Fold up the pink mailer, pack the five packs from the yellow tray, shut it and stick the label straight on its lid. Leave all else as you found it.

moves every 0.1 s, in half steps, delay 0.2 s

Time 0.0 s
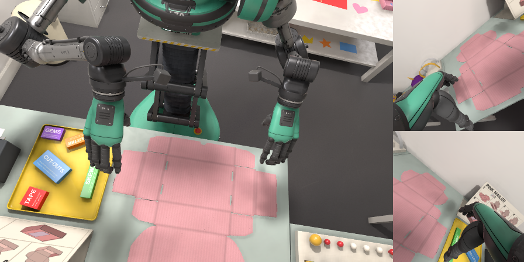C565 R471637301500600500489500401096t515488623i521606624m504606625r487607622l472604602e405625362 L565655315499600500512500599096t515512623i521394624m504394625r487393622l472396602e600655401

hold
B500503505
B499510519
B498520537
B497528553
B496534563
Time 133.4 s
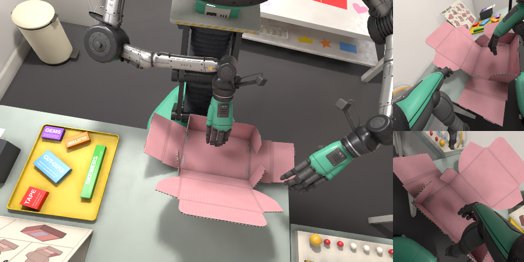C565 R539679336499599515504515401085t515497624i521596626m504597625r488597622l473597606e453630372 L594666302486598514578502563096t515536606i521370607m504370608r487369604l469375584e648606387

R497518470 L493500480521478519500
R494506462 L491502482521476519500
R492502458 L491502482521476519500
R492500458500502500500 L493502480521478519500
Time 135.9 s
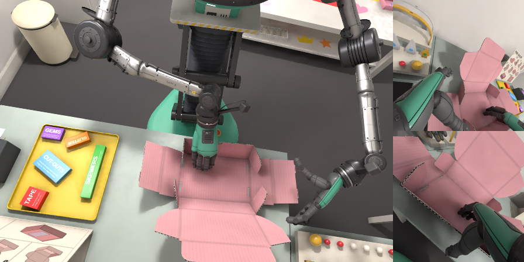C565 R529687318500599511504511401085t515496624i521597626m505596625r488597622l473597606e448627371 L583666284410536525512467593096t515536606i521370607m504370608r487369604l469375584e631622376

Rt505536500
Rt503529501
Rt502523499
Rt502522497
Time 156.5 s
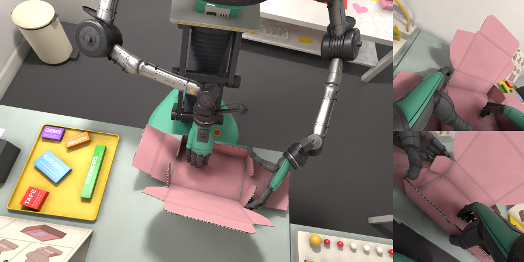C565 R526687319501599512494512401050t517522626i520587625m504588625r488587622l473589609e448628373 L555678295410540516508479598096t521537606i522367605m504363611r486363601l470376585e626631387

L475498489506516502500t498500500m500503500
L470502501502516502500m500502501
L472502509498514504500m500501501e487498485
L481504519496510504500i502502502r500500501e498500502
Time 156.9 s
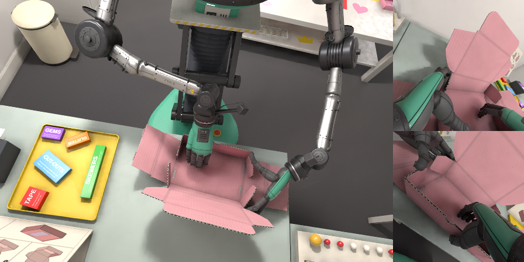C565 R526687319501599512493512401050t517522626i520587625m504588625r488587622l473589609e448628373 L552677291411537528519473594096t516537606i520370606m504369607r487369604l469375583e621630378

L493504524494506502500i503503503
L501506526494504500500i503504504
L501506526496502500500i503505505
L499504520i503506505r500503501
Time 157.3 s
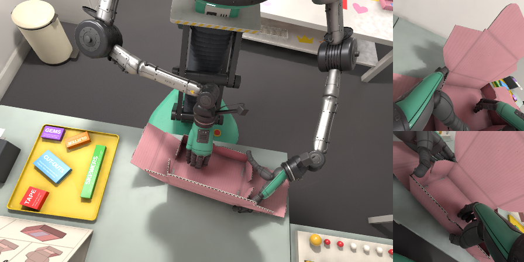C565 R525687318501599511493511401048t518524626i520588625m503588625r488587622l473589609e448628373 L550677294412536532525476594096t515537606i520367604m504369608r488368604l469375583e621631378

L495504514500504500500r499505502
L492502508500504500500i503508506m499502501r499506503
L492502506
Li504508506m499503501r499506504
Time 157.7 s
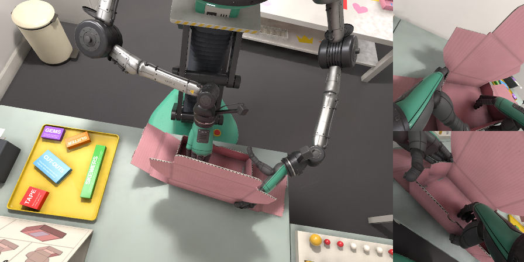C565 R526687319501599511493511401048t517524626i520587625m503587625r488587622l473589609e448628373 L551677296412536531524478594096t515537606i520367605m505368607r488366602l469375583e622631381

Li504508506r499507504
L490502506500502498500i504509506r498507505
L486504507500500496500r498507505
L484508507498500496500i504508506
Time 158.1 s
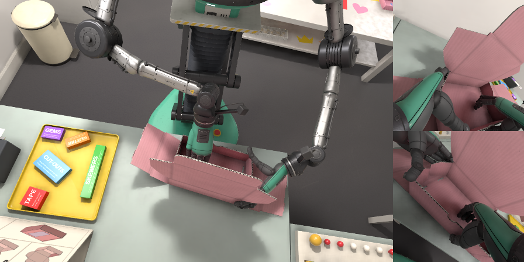C565 R526687319501599511493511401048t517524626i520587625m503587625r488587622l473589609e448628373 L551677296412536531524478595096t515537606i520369606m504369608r488367603l469375583e622631381

L486510509498502498500r498507504
L488512509496504500500i504506505
L488514509496504500500
L489516511496506500500m500499500
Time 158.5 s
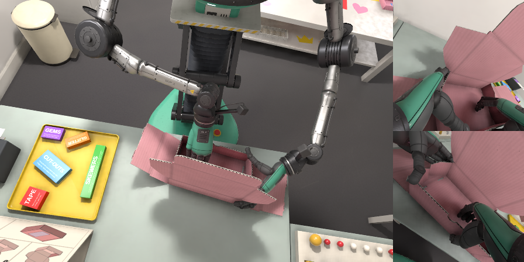C565 R526687319501599511493511401048t517524626i520587625m503587625r488587622l473589609e448628373 L550678296411537527521480596096t515537606i521371607m504371608r488369604l469375583e622632382

L491518510496506500500
L491518510498506500500i501506505r497504503
L491518510498504500500
Lt496499501r498503503
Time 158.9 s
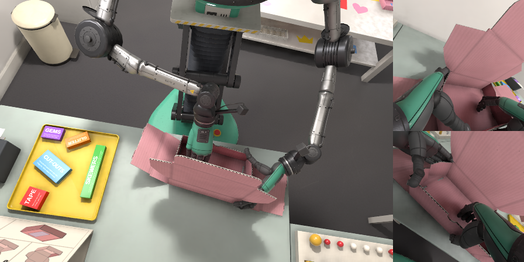C565 R526687319501599511493511401048t517524626i520587625m503587625r488587622l473589609e448628373 L550680296411538526522485597096t518537606i524370607m504370608r488371605l469375583e621633383

L491516510t494499501i499507505r498502502
Lt492498501i498507505
Lt491498501r499502501
Lt490498501l494504504
Lt491498501i498508505l498509511
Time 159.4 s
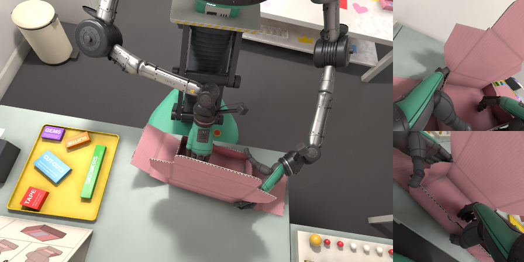C565 R526687319501599511493511401048t517524626i520587625m503587625r488587622l473589609e448628373 L550680296411538525522486597096t520537606i524370607m504370608r487371606l469375583e620633383

hold
L491516510i499508505
Li499507504r499502502
hold
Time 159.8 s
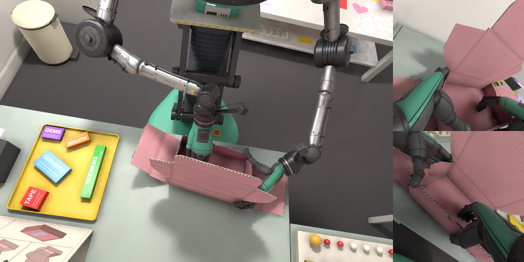C565 R526687319501599511493511401048t517524626i520587625m503587625r488587622l473589609e448628373 L550680296411538526522486597096t519537606i523370607m504370608r487371605l466383592e620633383

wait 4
Rt499500499 L492516508
R496516500t500500499i501500500m500500501 L494516506
R496514500t500499500i500501500m500501500r500501500l500501500 L496516504
R498510502i500503500m500503500r500502500l500502499 L498516504
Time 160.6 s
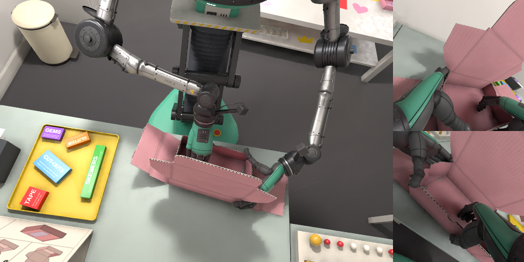C565 R525687319501599511493511401049t517523625i520587625m503587625r488587622l473589609e448628373 L550680296411538526522485596096t518537606i523371607m504370608r486371606l467384594e620633383

R498500502t500499500i500504500m500504500r500503500l500503499
R496486500t500498500i500504500m500504500r500504500l500504499 L496514504
R496460498t499489499i500509500m500510500r500508500l499508497e489486487
R494434496500498500500t499483499r500507500l499508497e483478483
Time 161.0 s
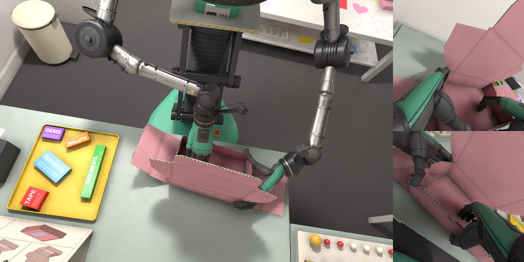C565 R525687319501599513494513401052t517522625i520589625m503589625r488590622l473590609e448628373 L550680296411538527522485596096t519537606i523373608m504370608r486371606l467384594e620633382

R480418495496490500500i501503500m501504500r500504500l499505498e465470488
R464414494494482500500i501498500m501498500r500499500
R462426494492482500500t499498500i501496501m500496501r500497500l500499501
R468446494494486500500i500496501m500496501r500496500l500497501
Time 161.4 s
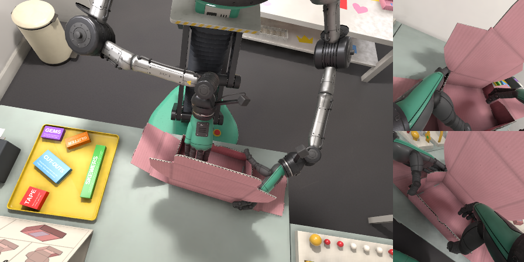C565 R522673318500599511498511401075t516506625i521596625m504597625r487597622l472597606e444624370 L550680295411538527523484596096t519537606i523373609m504370608r486372607l467384594e620633382

R482472495496492500500i500495500m500496500r500496500l500497501
Ri500496500m500495500r500495500l500497501
Ri500497500m500496500l500496502
Ri500499500l500496502
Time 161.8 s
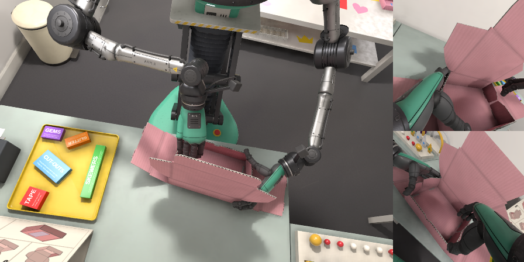C565 R517664318499600507506507400070t515505625i521590626m504592625r488592622l472594607e436619371 L550680295411538527523484596096t519537606i523373609m504370608r486372607l467384594e620633382

Rl500498501
hold
R492500500500494500500t500504500i500495500m500495500r500495500l500494500
R478498505500486500500t500510500i500490500m500489500r500489500l500489500
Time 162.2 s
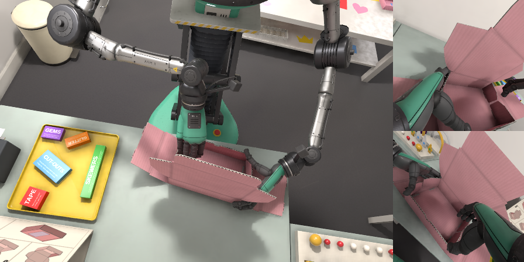C565 R517664317499600507506507400068t515505625i521588625m504589625r488589622l472591609e436619371 L550680295411538527523484596096t519537606i523373609m504370608r486372607l467384594e620633382

R458494510500476498500t500511500i500488500m500488500r500488500l500489500
R443492515498468498500t500510500i500488500m500488500r500488500l500495500
R433492517498462498500t500508500i500495500m500495500r500495500l500494500
R429492518498460498500t500503500i500496500m500496500r500496500
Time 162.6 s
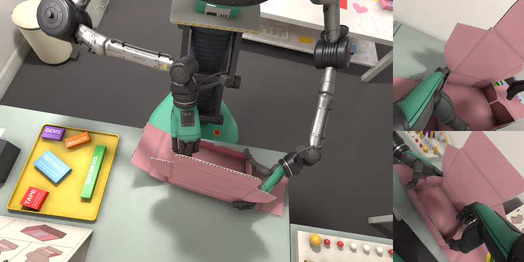C565 R511663319499600506518507402048t515515625i521577626m504578626r488578622l473579609e430617374 L550680295411538527523484596096t519537606i523373609m504370608r486372607l467384594e620633382

R427492518498458498500t500503500
R427494518498458498500t501506499i500495499m500497499
R427498516496458496500t500502500i500499500m500499500
R424500512494460492500
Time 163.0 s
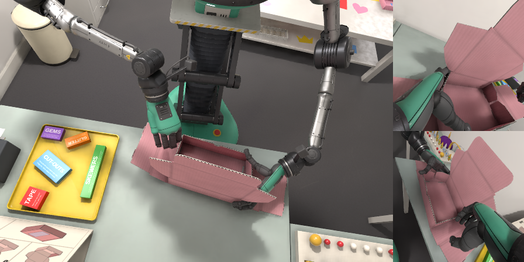C565 R497661323498600504546504411037t515520625i521572625m504572625r488573622l473574609e415606386 L550680295411538527523484596096t519537606i523373609m504370608r486372607l467384594e620633382

R422506510494460490500
R422508508493462488500i500501500
R422510506491462488500
R422508504489464489500
